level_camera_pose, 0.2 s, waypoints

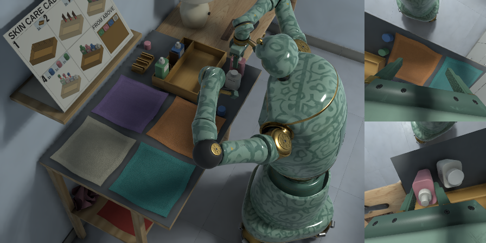R 262 1393 1407, 1 100 -1, -50 -1 -86, 43. L 110 1294 1018, 0 100 0, -31 0 -95, 110. Base. Camera 1481, 1 79 61, 100 -1 0
R566848602501600499450499414043 L527824504500600500469500405110 B500500500

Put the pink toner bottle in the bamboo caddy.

R565842602500600499450499414037
